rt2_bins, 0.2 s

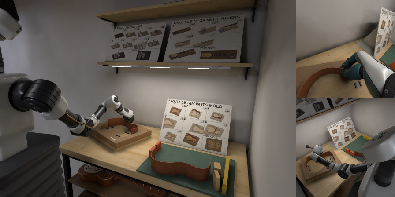R 674 -284 961, 34 12 -93, 33 -94 0, 0, tips 16 39 125, 25 51 126, 6 53 126, -10 42 58, -21 41 52. Base. Camera -520 -697 1414, 95 21 -21, 21 -98 0

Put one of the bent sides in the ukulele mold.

0 128 128 125 128 128 128 255 128 128 128 128 128 128 128 128 128 128 128 128 128 128 128 128 128 128
